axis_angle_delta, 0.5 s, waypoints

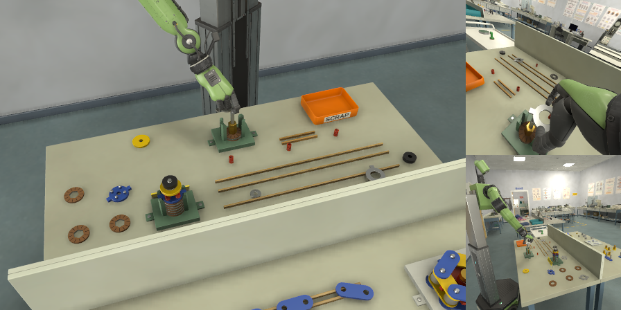R 232 -406 943, 3 26 -96, 96 -28 -5, 31, tips 16 16 109, 16 78 109, 7 45 63, -10 43 57. Base. Camera 879 -1134 1749, -45 52 -72, 76 65 -1

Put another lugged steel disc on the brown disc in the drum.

position: 0.7 1.6 -3.3; rotation: 0.03 0.05 -1.00 18.8; gripper: 1.6; thumb: 0.0 0.4 -0.1; index: 0.1 -0.5 -0.2; middle: 0.0 0.0 0.0; ring: 0.0 0.0 0.0
base: 0.0 0.0 0.0
